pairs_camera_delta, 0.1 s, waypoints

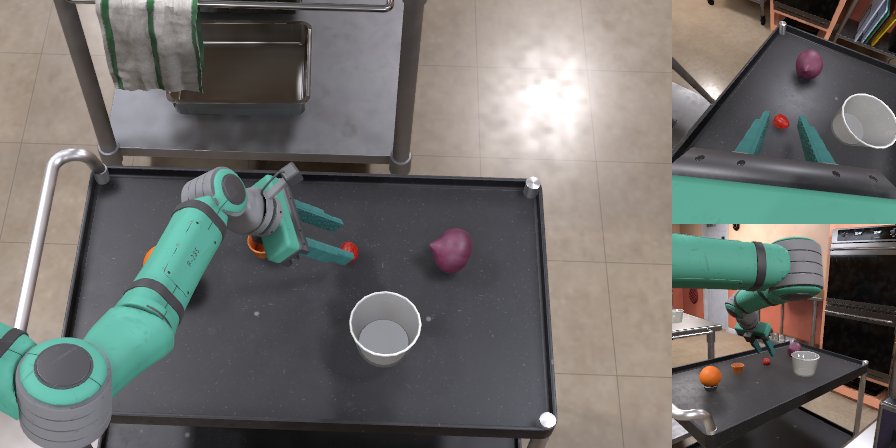R 4 27 1771, 64 23 74, 27 83 -49, 52. Camera 2449, 0 -51 -86

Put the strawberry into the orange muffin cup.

position x=+10 y=+11 z=+25 rotation rx=+0.0 ry=+0.0 rz=-0.1 grip=-4
